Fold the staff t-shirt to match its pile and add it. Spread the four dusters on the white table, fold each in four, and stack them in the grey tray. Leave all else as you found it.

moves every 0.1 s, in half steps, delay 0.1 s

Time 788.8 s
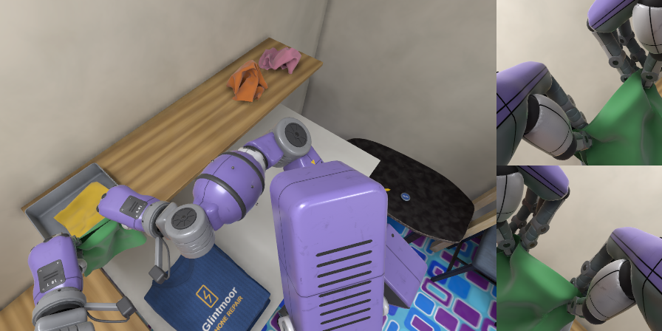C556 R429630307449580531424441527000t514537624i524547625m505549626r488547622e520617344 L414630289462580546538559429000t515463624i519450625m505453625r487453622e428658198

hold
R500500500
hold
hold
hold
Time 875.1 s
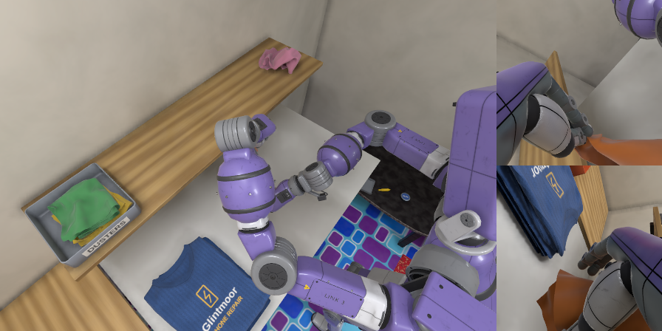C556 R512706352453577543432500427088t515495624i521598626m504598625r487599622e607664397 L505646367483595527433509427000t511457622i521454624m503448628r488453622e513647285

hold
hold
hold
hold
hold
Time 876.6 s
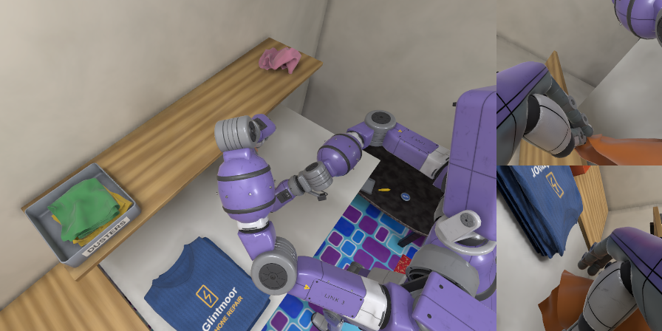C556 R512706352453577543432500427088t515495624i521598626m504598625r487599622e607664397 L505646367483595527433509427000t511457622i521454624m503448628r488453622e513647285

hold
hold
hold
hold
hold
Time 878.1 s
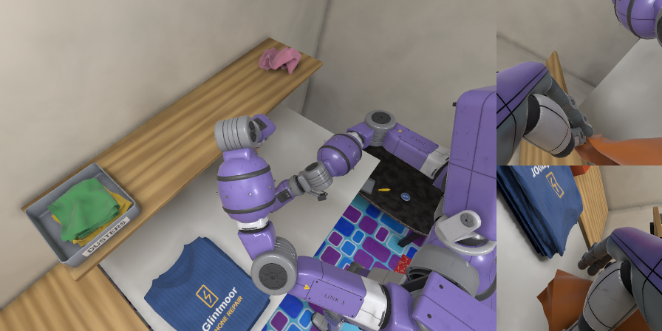C556 R512706352453577543432500427088t515495624i521598626m504598625r487599622e607664397 L505646367483595527433509427000t511457622i521454624m503448628r488453622e513647285

hold
hold
hold
hold
hold
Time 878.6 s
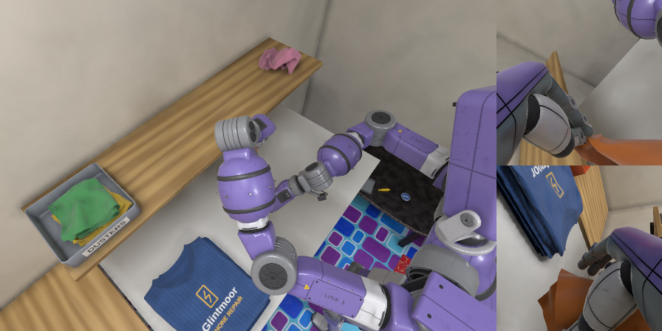C556 R512706352453577543432500427088t515495624i521598626m504598625r487599622e607664397 L505646367483595527433509427000t511457622i521454624m503448628r488453622e513647285

hold
hold
hold
hold
hold
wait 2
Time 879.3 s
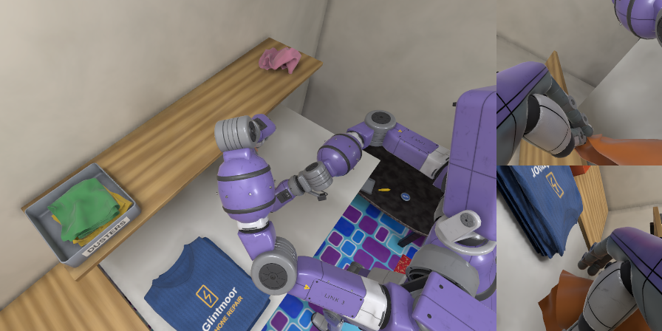C556 R512706352453577543432500427088t515495624i521598626m504598625r487599622e607664397 L505646367483595527433509427000t511457622i521454624m503448628r488453622e513647285

hold
hold
hold
hold
hold
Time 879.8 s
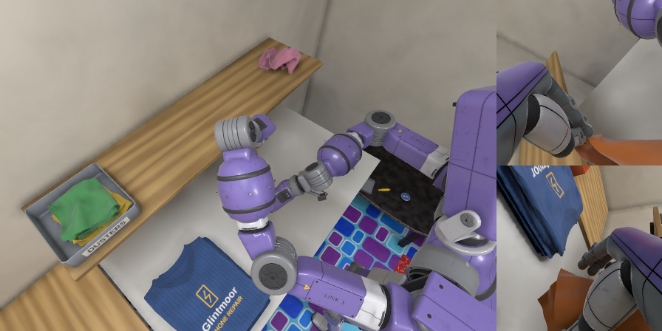C556 R512706352453577543432500427088t515495624i521598626m504598625r487599622e607664397 L505646367483595527433509427000t511457622i521454624m503448628r488453622e513647285

hold
hold
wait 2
R499500501t500505500i500497500m500495500r500496500
R497500503i500496500r500495500
R494500503t500505500m500495500r500495500
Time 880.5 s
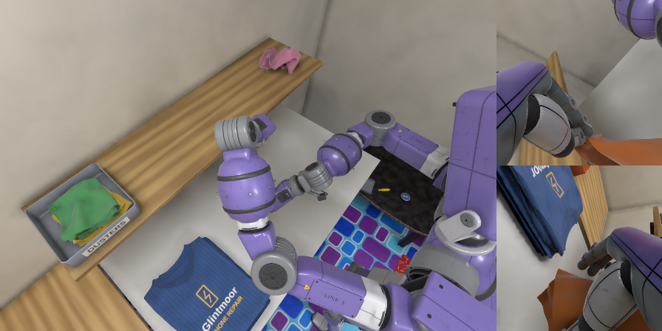C556 R512706352453577544432500427083t515498624i521596626m504596625r487597622e607664397 L505646367483595527433509427000t511457622i521454624m503448628r488453622e513647285

Rt500505500i500497500m500495500r500495500
R497500503t500505500i500497500m500495500r500495500
R497500503t500505500i500497500m500495500r500495500
Rt500505500i500497500m500495500r500495500
R499500501t500505500i500497500m500495500r500495500
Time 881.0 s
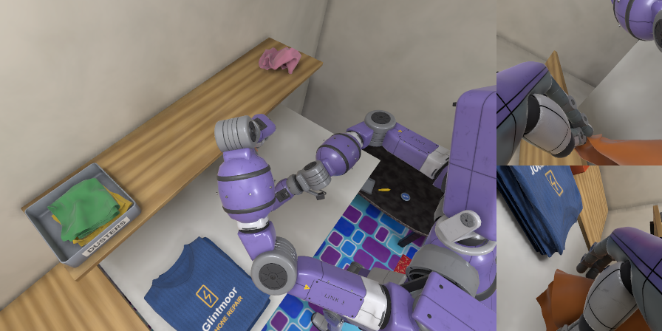C556 R511706352453577544432500427069t515505624i521591626m504588625r487589622e607664397 L505646367483595527433509427000t511457622i521454624m503448628r488453622e513647285

Rt500504500i500497500m500495500r500495500
Rt500504500i500497500m500495500r500495500
Rt500504500i500497500m500495500r500495500
Rt500504500i500497500m500495500r500495500
Rt500504500i500497500m500495500r500495500
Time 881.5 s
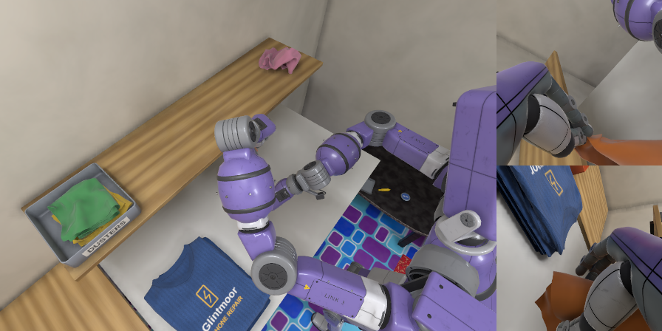C556 R511706353453577543432500427057t515512624i521587626m504580625r487581622e607664397 L505646367483595527433509427000t511457622i521454624m503448628r488453622e513647285

Rt500504500i500496500m500495500r500495500
Rt500504500m500495500r500495500
Rt500504500i500496500m500495500r500495500
Rt500504500i500496500m500495500r500495500
Rt500504500i500496500m500495500r500495500
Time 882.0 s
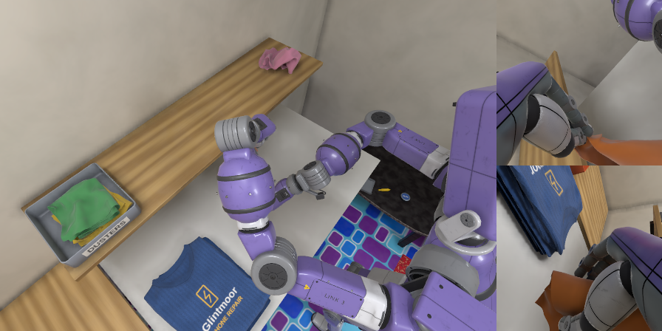C556 R511706353453577543432500427044t515517624i521581626m504573625r488573622e607664397 L505646367483595527433509427000t511457622i521454624m503448628r488453622e513647285

Rt500504500i500495500m500495500r500495500
Rt500504500i500495500m500495500r500495500
Rt500504500i500494500m500495500r500495500
Rt500504500i500494500m500495500r500495500
Rt500504500i500494500m500495500r500495500
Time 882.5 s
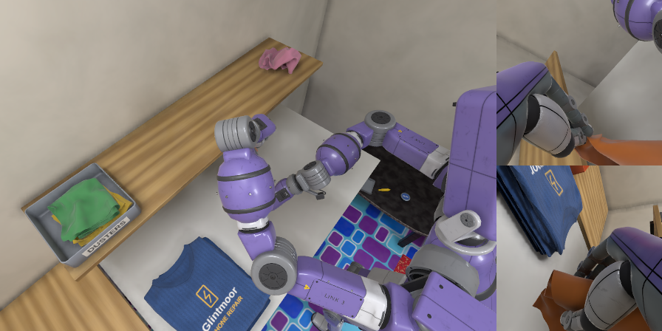C556 R511706353453577543432500427031t515523624i521573626m504565625r488565622e607664397 L505646367483595527433509427000t511457622i521454624m503448628r488453622e513647285

Rt500505500i500494500m500495500r500495500
Rt499505500i500494500m500495500r500495500
Rt499505500i500493500m500495500r500495500
Rt500505500i500493500m500495500r500495500
Rt500505500i500493500m500495500r500495500
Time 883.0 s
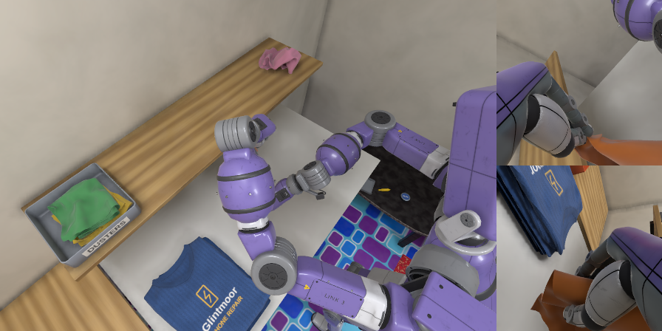C556 R511706353453577543432500427015t515530625i521564626m504557625r488557622e607664397 L505646367483595527433509427000t511457622i521454624m503448628r488453622e513647285

Rt500505500i500493500m500495500r500495500
Rt500505500i500493500m500495500r500495500
Rt500505500i500493500m500495500r500494500
Rt500505500i500493499m500495500r500495500
Rt500506500i500492498
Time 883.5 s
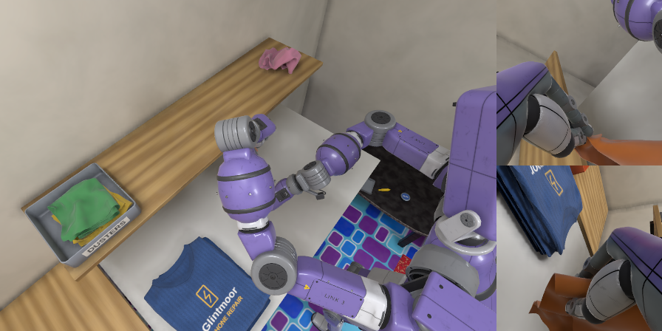C556 R511706353453577543432500427000t515537625i521554626m504550626r487549622e607664397 L505646367483595527433509427000t511457622i521454624m503448628r488453622e513647285

Rt500507499
Rt500507499i500497499
Rt502519493i499489496m500493496
Rt504535483i498480491m501488493
Rt507546471i496473485m502484490
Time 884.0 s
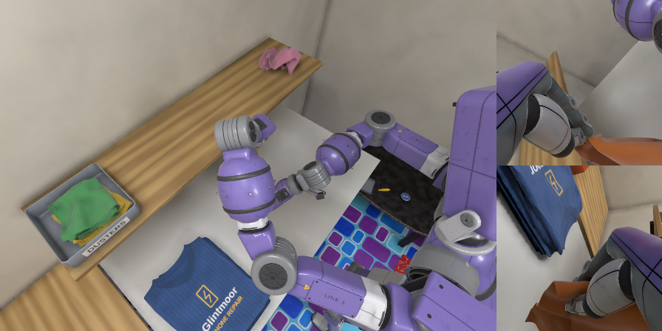C556 R511706353453577543432500427000t515538625i522550626m504548626r487547622e607664397 L505646367483595527433509427000t511457622i521454624m503448628r488453622e513647285

Rt506545472m502486491
Ri497473485
Rt507542474
hold
hold
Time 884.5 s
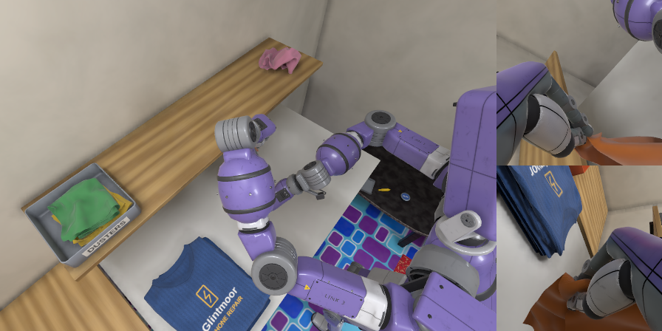C556 R511706352453577543432500426000t515541624i522551626m504548626r487547622e607664397 L505646367483595527433509427000t511457622i521454624m503448628r488453622e513647285

hold
hold
hold
hold
hold
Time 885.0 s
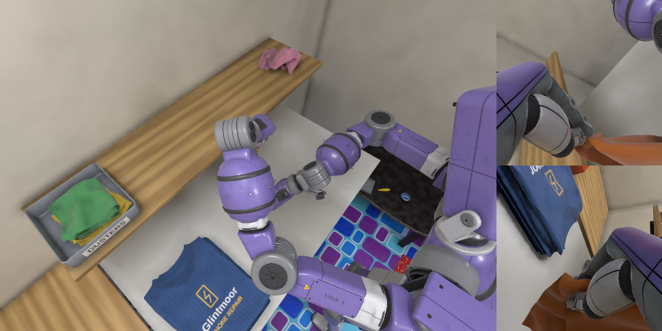C556 R511706353453577544432500427000t515541624i522551626m504548626r487547622e607664397 L505646367483595527433509427000t511457622i521454624m503448628r488453622e513647285

hold
hold
hold
hold
hold
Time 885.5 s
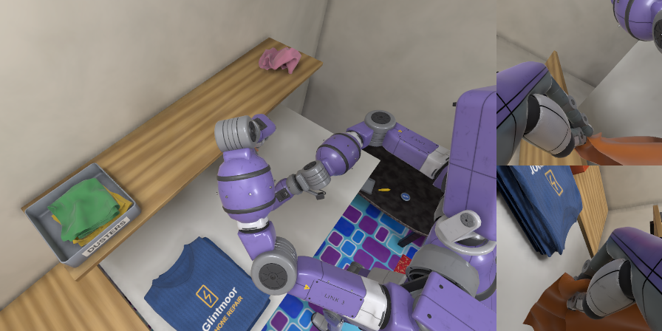C556 R511706352453577544432500427000t515541624i522551626m504548626r487547622e607664397 L505646367483595527433509427000t511457622i521454624m503448628r488453622e513647285

hold
hold
hold
hold
hold
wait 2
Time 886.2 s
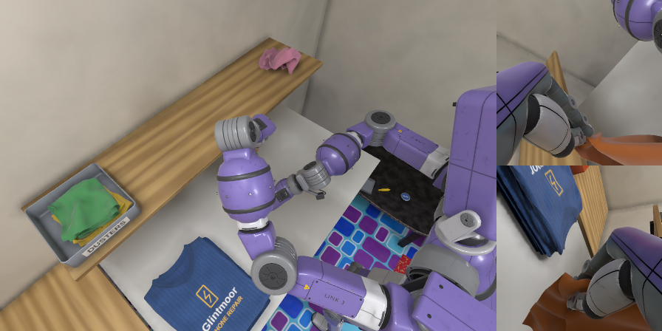C556 R511706352453577544432500427000t515541624i522551626m504548626r487547622e607664397 L505646367483595527433509427000t511457622i521454624m503448628r488453622e513647285

hold
hold
hold
R516498493497500497500 L501506504499500499500
R533494488494500494500 L503510509
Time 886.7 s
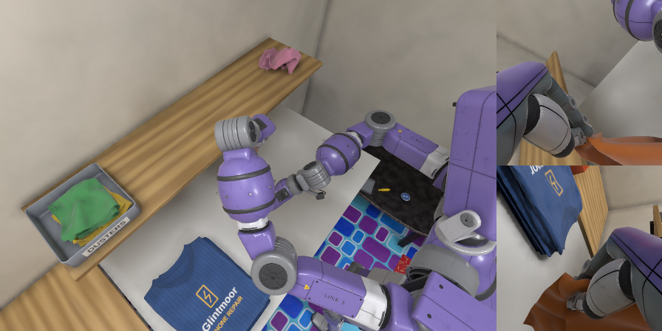C556 R511706352453577543432500427000t515541624i522551626m504548626r487547622e607664397 L505646367483595527433509427000t511457622i521454624m503448628r488453622e513647285

R554488484490500490500e522482518 L504518516494500497500
R567482480486500486500 L504522518494500497500
R571476482485500484500 L507526521494500494500
R570472483485500481500 L507528521494498494500
R567470486485500481500 L508528523494498494500
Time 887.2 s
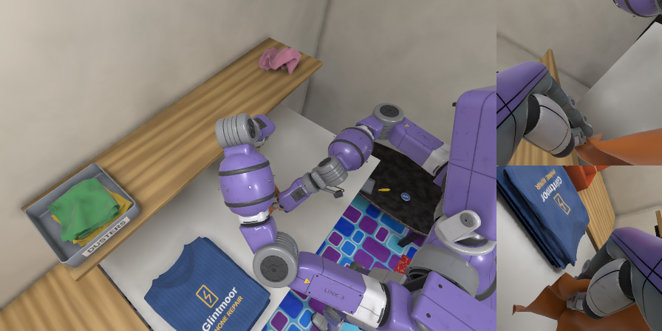C556 R527702348461585535432500427000t515541624i522551626m504548626r487547622e612660401 L506651371487596523433509426000t511457622i521454624m503448628r488453622e515648288

R564468489485500481500 L511528523496500496500
R561466494485500484500 L512530524496500496500
R557462499485498484500 L512532524494500494500
R555458500485498484500 L512532524494500494500
R554452501486500483500 L513532526494500494500
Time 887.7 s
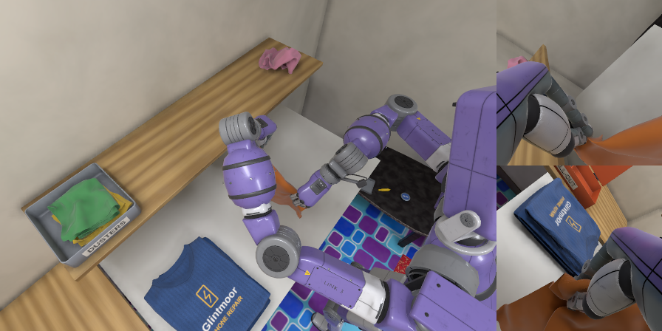C556 R543694345474594523433500426000t515541624i522551626m504548626r487547622e621655406 L509659377491598519434508426000t511457622i521455624m503448628r488453622e517651293

R551446504486500483500 L515534527494498494500
R551442507486500483500m501485491e535466511 L516536529496498493500
R548438510485500484500e537466509 L518536530496500493500
R545436512486500486500 L518536530494500494500
R534444512489500488500 L515528524496500496500
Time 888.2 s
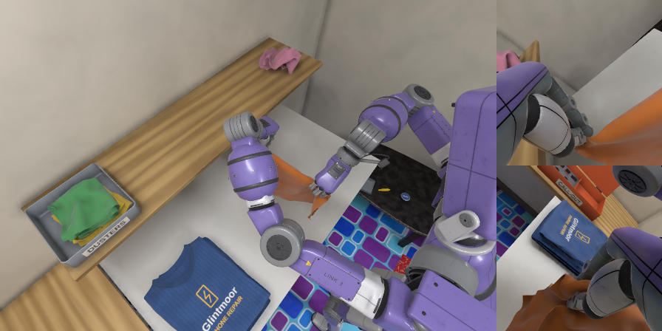C556 R557679346488599511433500426000t515541624i522551626m504548626r487547622e630647409 L514668384497599514435509425000t511457622i521455624m503448628r488453622e520654299

R527458511490500490500 L512524519
R514478506 L505512509
hold
L500500500
L500500500499500499500
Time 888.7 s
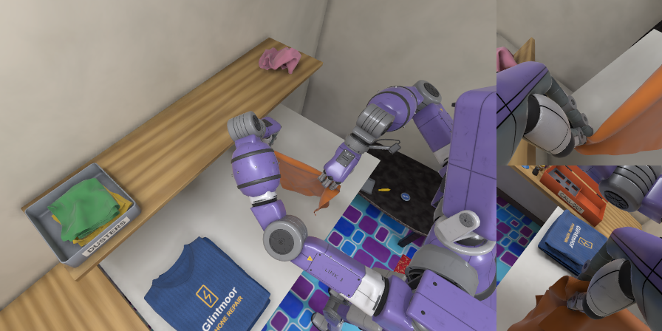C556 R562672348493600506432500426000t515541624i522550626m504548626r487547622e635644409 L516672387498599513435508425000t511457622i521455624m503448628r488453622e522655302

hold
hold
hold
hold
hold
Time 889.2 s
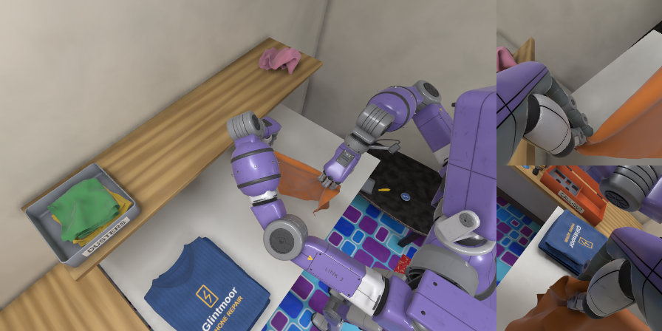C556 R562672348493600506432500426000t515541624i522550626m504548626r487547622e635644409 L516672387499599512435508425000t511457622i521455624m503448628r488453622e522655303

hold
hold
hold
hold
hold
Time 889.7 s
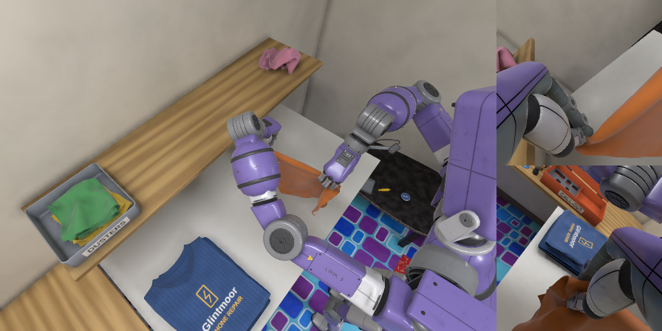C556 R562672348493600506432500426000t515541624i522550626m504548626r487547622e635644409 L516672387499599512435508425000t511457622i521455624m503448628r488453622e522655303

hold
hold
hold
hold
hold
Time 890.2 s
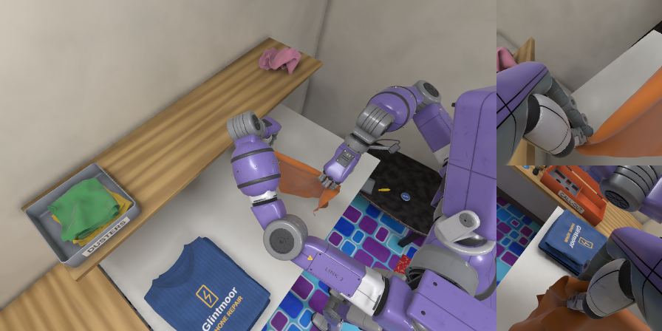C556 R562672348493600506432500426000t515541624i522550626m504548626r487547622e635644409 L516672387499599512435508425000t511457622i521455624m503448628r488453622e522655303

hold
hold
hold
hold
hold
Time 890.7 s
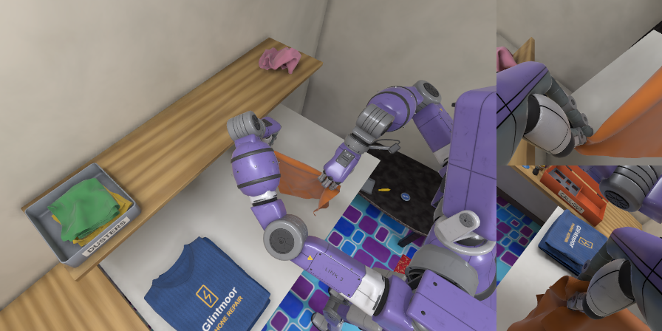C556 R562672348493600506432500426000t515541624i522550626m504548626r487547622e635644409 L516672387499599512435508425000t511457622i521455624m503448628r488453622e522655303

hold
hold
hold
Lt510463478
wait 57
R507508507 L507504507
R515516516503500500500 L517506515
R525528526 L528512526
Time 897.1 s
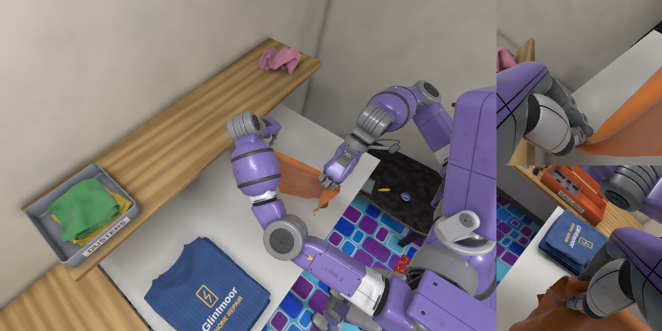C556 R562673348493600506433500426000t515541624i522550626m504548626r487547622e635645410 L516672387499599512435508425000t511456622i521455624m502448628r488453622e522655303

R533536532503500503500 L535514531
R536540535 L537516533501500501500e512504516
R537540536503500503500 L539514535
R536538535503500503500 L537514533
R536540535503500503500 L537518533
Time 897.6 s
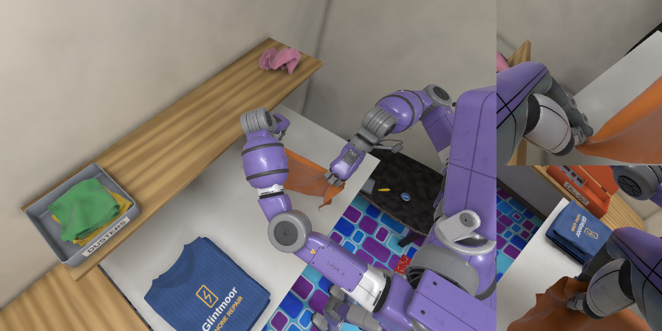C556 R570681356491599508433500426000t515541624i522550626m504548626r487547622e648650411 L525675395498599513435508425000t511456622i521455624m502448628r488453622e525656307

R536538535503500503500 L537516533
R537540536 L537516533
R539540535503502503500 L539516535503500500500
R535538533 L537514533
R529532528504500502500 L530512529
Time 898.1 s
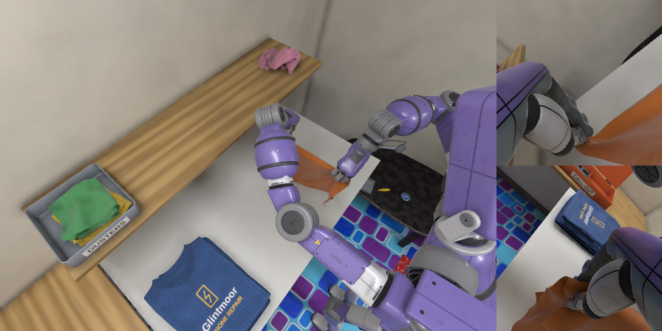C556 R579692365489599511432500426000t515541624i522550626m504548626r487547622e666655410 L534680404498599513435509425000t511456622i521455624m502448628r488453622e531657314

R521522522 L521510519e511492512
R510510510 L510506510
R503504503
hold
hold
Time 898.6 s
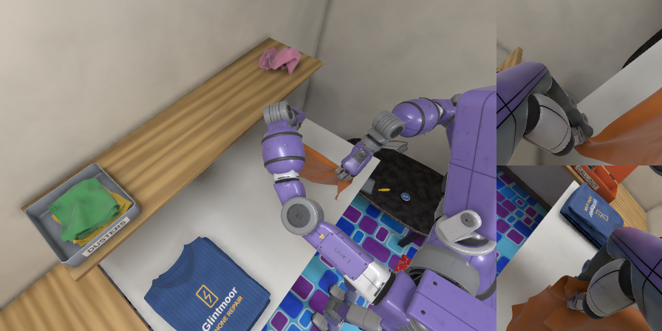C556 R584697370488598512432501426000t515541624i522551626m504548626r487547622e673656408 L539682408498599514435509425000t511456622i521455624m502448628r488453622e534657317

hold
hold
hold
hold
R501500499
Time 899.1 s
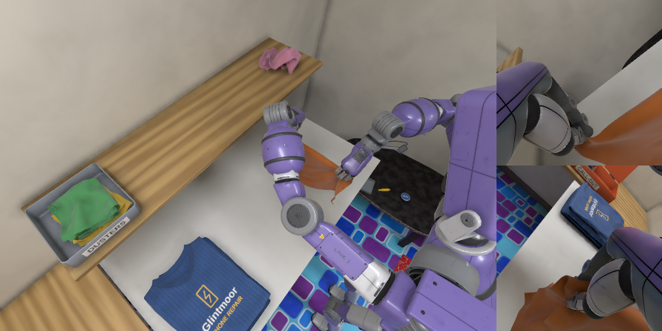C556 R584697370488598512432501426000t515541624i522551626m504548626r487547622e673656408 L539682408498599514435509425000t511456622i521455624m502448628r488453622e534657317

R503500497
R504502496
R506502494
R509502495 L499498501e497492497
R507502496 Le496488498
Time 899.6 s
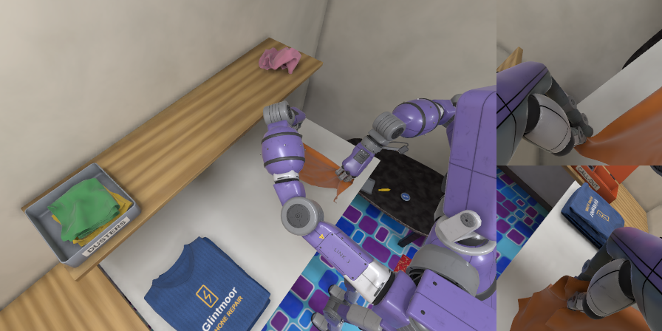C556 R585697369488598512432501426000t515541624i522551626m504548626r487547622e674656407 L539682408498599514435509425000t511456622i521455624m502448628r488453622e534657317

R506502494
R506502494 L497500500
R506502494
R506502494 L499500501
R507502493
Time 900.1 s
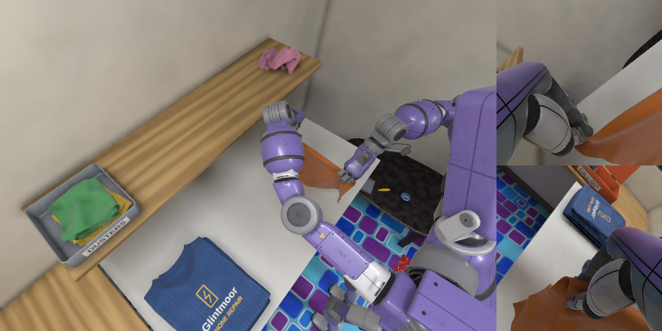C556 R586698368488598512432501427000t515541624i522551626m504548626r487547622e675656407 L539682408498599514435509425000t511456622i521455624m502448628r488453622e533655316

R509502495 L499500501
R509502495
R499500501 L500500500
hold
hold
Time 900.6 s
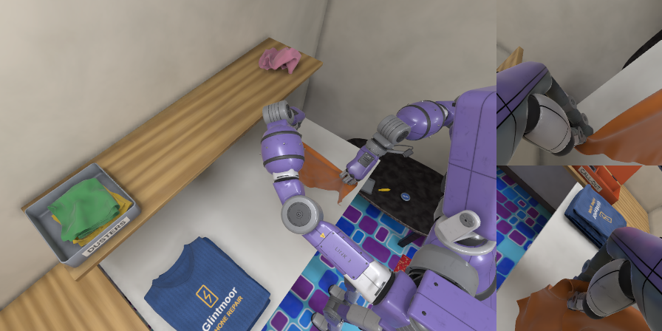C556 R587698367488598512432501427000t515542624i522551626m504548626r487547622e676656407 L539682409498599514435509425000t511456622i521455624m502448628r488453622e534655316

hold
hold
hold
hold
hold
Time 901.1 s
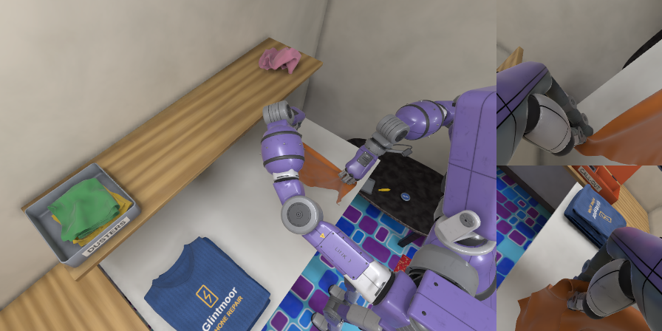C556 R587698367488598512432501426000t515542624i522551626m504548626r487547622e676656407 L539682409498599514435509425000t511456622i521455624m502448628r488453622e533655316

hold
hold
hold
hold
hold
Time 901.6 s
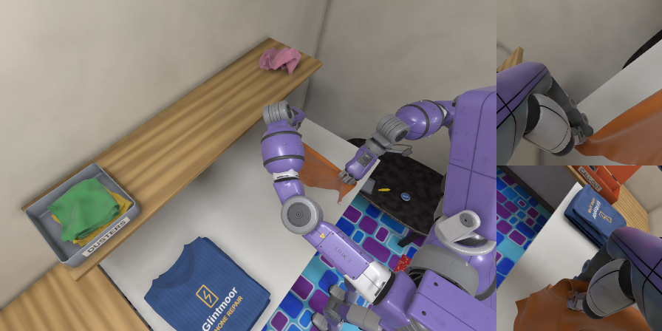C556 R587698367488598512432501426000t515542624i522551626m504548626r487547622e676656407 L539682409498599514435509425000t511456622i521455624m502448628r488453622e533655316

hold
hold
hold
hold
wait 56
R499510501496500498500 L499512499501498501500
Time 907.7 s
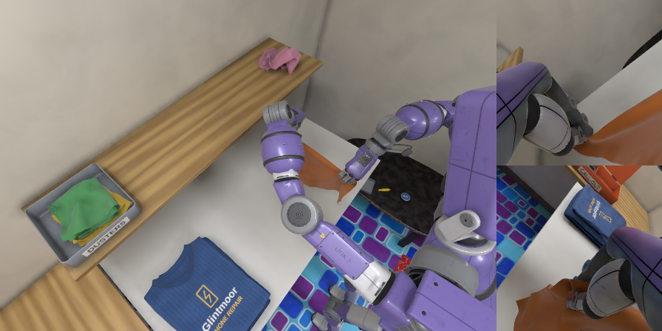C556 R587698367488598512432501426000t515542624i522551626m504548626r487547622e676656407 L539682409498599514435509425000t511456622i521455624m502448628r488453622e533655316

R496522501493500496500 L500524497
R490536501492500491500 L499540493501498504500
R487544498490500490500 L495546491503500506500
R486546494490500493500 L489550486
R486544488 L485548481
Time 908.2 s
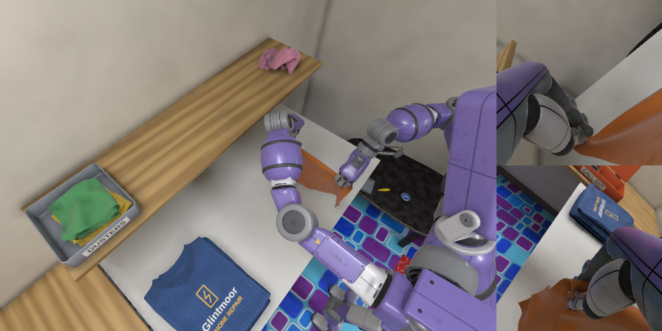C556 R585706367494600506432500426000t515542624i522550626m504548626r487547622e673659408 L538690407495599515435508424000t511456622i521455624m502448628r488453622e531661313

R483542483 L481544474
R481540477 L477542470
R479540475 L473540468
R478538474501500499500 L473540468
R478538474 L474540470
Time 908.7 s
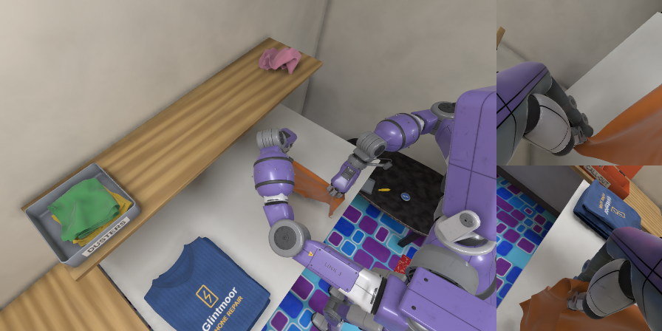C556 R581716362495600504432499426000t515542624i522550626m504548626r487547622e666665409 L533701400495599515435509424000t511456622i521455624m502448628r488453622e527669306

R477538473501500499500 L474538470
R477536473503500500500e459520500 L474536470
R477536473503500500500e458518499 L474536470
R475536471501500499500 L471536467
R477536470501500499500 L473536468e488514467
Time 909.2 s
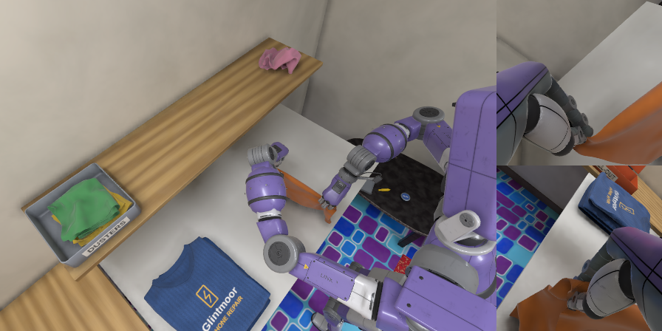C556 R574726355496600506432502426000t515542624i522550626m504548626r487547622e656671409 L526711392495599515435508424000t511456622i521455624m502448628r488453622e523676298

R478534471501500499500 L473534468
R475534471501500499500 L471538467
R475532471501500499500 L473536468
R477532473501500499500 L473536468
R477530473503500500500 L471536467
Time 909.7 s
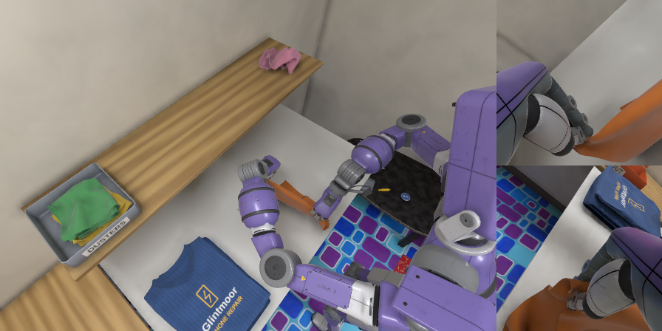C556 R568735348498600508432504426000t515542624i522550626m504548626r487547622e645678407 L519720384495599515435509424000t511456622i521455624m502448628r488453622e521680290

R478528474504500499500 L473536468501500499500
R478528474 L471536467
R478528474501500499500 L471536467501498499500
R481528474501500499500 L473534468501498499500
R481526474501500499500 L474534467501500499500
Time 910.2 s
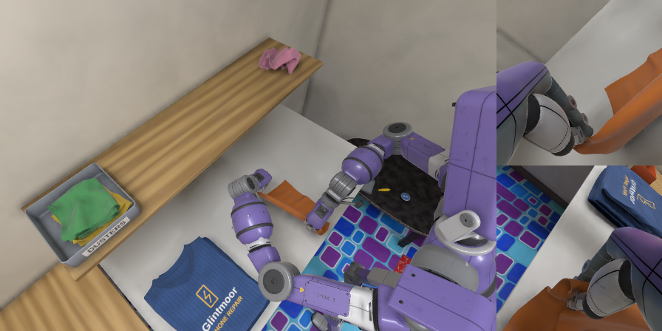C556 R562742341499600510432507427000t515542624i522551626m504548626r487547622e635684403 L511729375496599516436510424000t511456622i521455624m502448628r488453622e520685283

R479526475501500499500 L473536465503500500500
R479524475501500499500 L471536467504500499500
R481522477503500497500 L473536468
R481520477 L471536467501500499500
R481516477501500499500 L473534468501500499500
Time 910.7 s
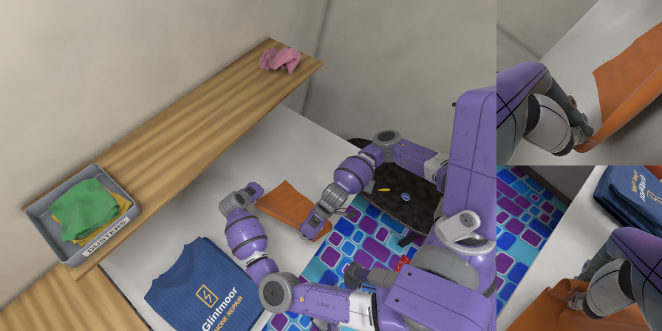C556 R557748335501599512433510427000t515542624i522551626m504548626r487547622e627689398 L504739367497598519436513424000t511456622i521455624m502448628r488453622e521689277

R479514475501500499500 L471536467
R481514477504500499500 L473536468501500499500
R481512477 L471538467503500497500
R481510477501500499500e469504482 L471536467i496523487
R482508478501500499500 L474534470501500499500
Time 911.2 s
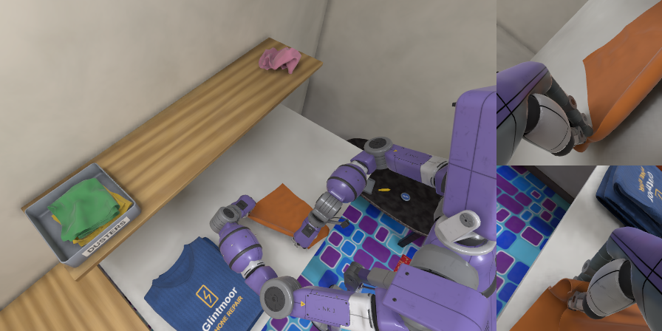C556 R552752329503599514433512427000t515542624i522551626m504548626r487547622e620693393 L497748358500598521436516425000t511456622i521455624m502448628r488453622e522692275

R485508481501500499500t507542474 L478528474501500499500
R490506487 L483520483
L492510491
R500500497
hold
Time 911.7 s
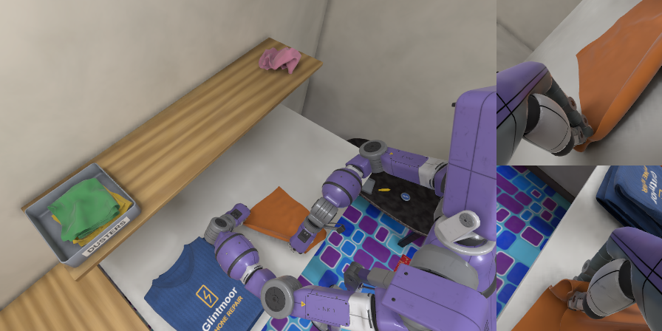C556 R549753326504599515433513427000t515542624i522550626m504548626r487548622e614693390 L493753354500598522436517425000t511456622i521455624m502448628r488453622e522693275

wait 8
Rm502486491 Lt510465479i496522487
R500498500t505529485i498483492m501494495r500505500 Lt508475487i498510495m502510493r499495500
R500496500t502502497i499504499m500512500r499516500 L497498500t505499498i500492501m502495496r500489500
R500496500t501483500i500518500m501519500r500519501 Lt504517502i501479502m501490496r499481500
R500496500t501479500i501520499m500516499r500518499 L500496500t504521502i499479500m502487497r500486500
R500496500t501479501i501518499m500514499r501510499 Lt504522503i498480499m501488500r501490500
